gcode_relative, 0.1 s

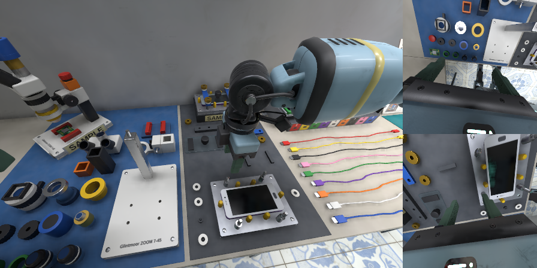R 460 -91 80, -1 1 -100, -99 -11 0, 56. L 335 300 264, 1 1 -100, 0 -100 -1, 110. Base. Camera 223 -2 414, 71 -2 -71, -3 -100 0

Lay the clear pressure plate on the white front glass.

T1 G91 G1 X19.2 Y10.4 Z-0.2 A-0.1 B-0.3 C0.2 S48.8
